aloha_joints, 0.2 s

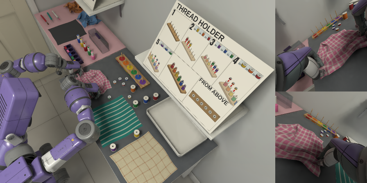R joints 146 8 -88 91 -116 97 -86, 609 67 16, 2 0 -100, 97 -23 2, 0, tips 14 39 125, 21 52 126, 4 52 126, -12 47 122. L joints 131 66 -70 110 71 -76 39, 609 268 14, 1 0 -100, -100 9 -1, 12, tips 15 -36 122, 21 -62 124, 4 -64 124, -12 -61 121. Torso joints 125. Base. Camera 376 -647 1081, 35 44 -83, 78 -63 0
[2.287, 1.148, -1.230, 1.915, 1.245, -1.331, 0.672, 0.12, 0.015, -0.036, 0.122, 0.021, -0.062, 0.124, 0.004, -0.064, 0.124, -0.012, -0.061, 0.121, 2.542, 0.133, -1.538, 1.582, -2.031, 1.686, -1.509, 0.00, 0.014, 0.039, 0.125, 0.021, 0.052, 0.126, 0.004, 0.052, 0.126, -0.012, 0.047, 0.122, 0.125, 0.000, 0.000, 0.000]

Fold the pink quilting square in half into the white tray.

[2.287, 1.148, -1.231, 1.915, 1.245, -1.330, 0.672, 0.06, 0.016, -0.039, 0.122, 0.020, -0.059, 0.124, 0.004, -0.061, 0.124, -0.012, -0.059, 0.121, 2.542, 0.133, -1.538, 1.582, -2.032, 1.686, -1.510, 0.00, 0.015, 0.053, 0.121, 0.021, 0.044, 0.123, 0.004, 0.047, 0.124, -0.012, 0.048, 0.122, 0.125, 0.000, 0.000, 0.000]
